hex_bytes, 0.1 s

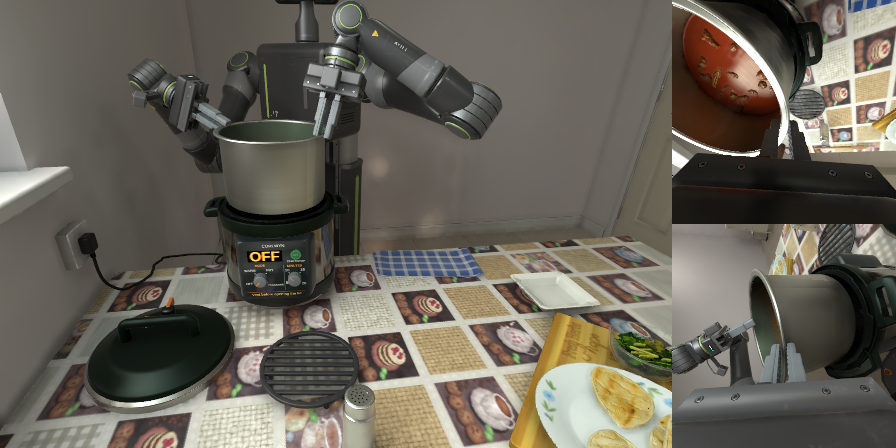R -245 144 829, 84 43 -34, -41 90 14, 8. L -25 144 752, -25 93 -28, 94 17 -30, 12. Camera 1281, 0 42 91, 100 0 0

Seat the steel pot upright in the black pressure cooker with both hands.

800800800800800800FFC804800807800800800FFF
